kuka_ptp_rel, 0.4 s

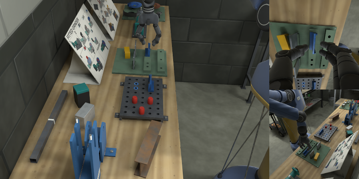R joints 6 115 -27 115 -65 16 -50, 451 -720 94, -6 3 -100, -94 33 7, 35, tips 0 -30 176, 15 28 178, -15 28 178. Torso joints 604. Camera 957 667 868, -24 -76 -61, -96 28 3

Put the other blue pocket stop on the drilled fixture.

PTP_REL {A1 -0.19, A2 -0.26, A3 -0.04, A4 -0.03, A5 0.12, A6 -0.31, A7 0.03}
